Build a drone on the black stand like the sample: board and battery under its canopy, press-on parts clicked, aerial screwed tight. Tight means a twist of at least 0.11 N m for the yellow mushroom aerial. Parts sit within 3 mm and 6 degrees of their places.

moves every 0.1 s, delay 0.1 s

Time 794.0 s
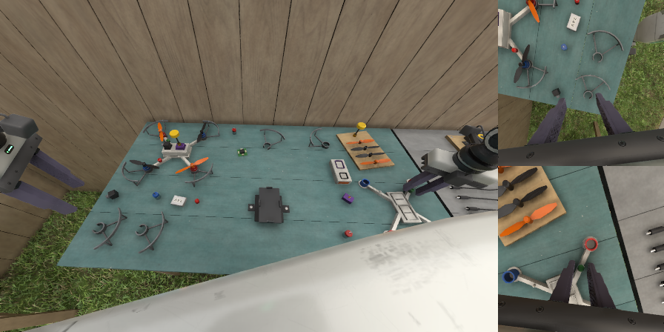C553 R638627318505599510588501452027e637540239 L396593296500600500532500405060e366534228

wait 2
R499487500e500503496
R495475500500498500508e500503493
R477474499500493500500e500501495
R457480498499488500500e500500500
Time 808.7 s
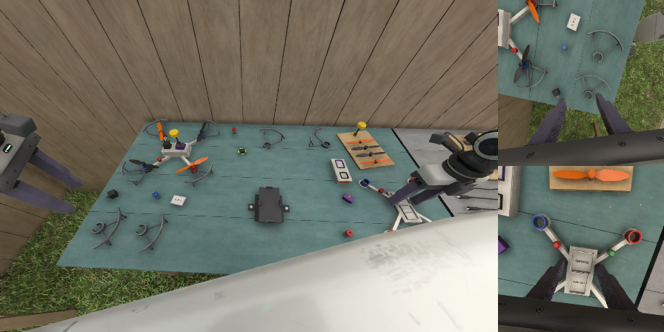C553 R625628308500600500600500503067e637540236 L396593296500600500532500405060e366534228

hold
hold
hold
hold
hold
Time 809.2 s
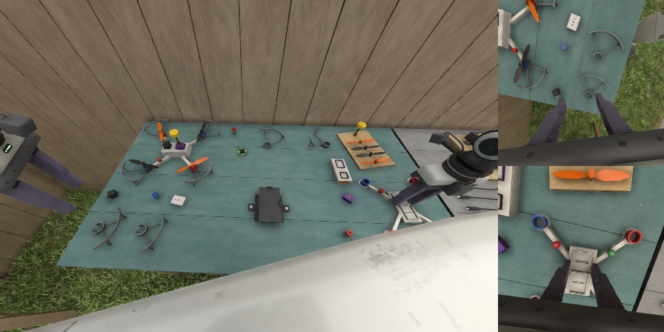C553 R625628308500600500600500503042e637540236 L396593296500600500532500405060e366534228

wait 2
R500487500500498500500
R500473500500494500500e499504495
R499459500500489500500e499505494
R499448500500485500500
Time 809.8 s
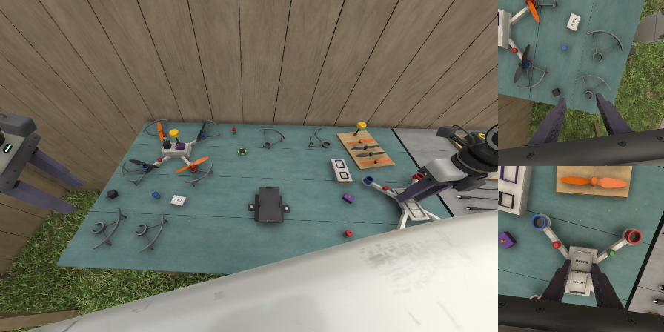C553 R625620308500600500600500509042e637541235 L396593296500600500532500405060e366534228

R500442500499483500500
R499439500499482500500
R494438501499479500500
R487441503500476500500e502490518
